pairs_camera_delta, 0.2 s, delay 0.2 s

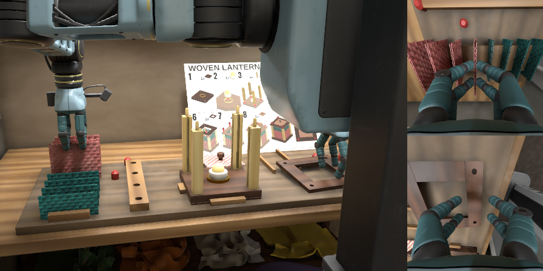R 315 74 969, -1 95 30, 33 29 -90, 46, tips 19 -31 131, 19 31 131, -19 31 131, -19 -31 131. L -300 19 954, 0 96 29, 20 28 -94, 0, tips 18 7 130, 19 -7 131, -19 -7 131, -19 8 131. Base. Camera 414, 0 -96 -28

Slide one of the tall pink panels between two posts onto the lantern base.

R: position x=+0 y=+0 z=+0 thumb thumb_x=+0 thumb_y=-1 thumb_z=+0 index index_x=+0 index_y=+0 index_z=+0 middle middle_x=+0 middle_y=+0 middle_z=+0 ring ring_x=+0 ring_y=+0 ring_z=+0 | L: position x=+87 y=-66 z=-18 rotation rx=-0.4 ry=+18.6 rz=+5.7 grip=+1 thumb thumb_x=+0 thumb_y=-14 thumb_z=-7 index index_x=+0 index_y=+21 index_z=-12 middle middle_x=+0 middle_y=+21 middle_z=-13 ring ring_x=+0 ring_y=-22 ring_z=-12
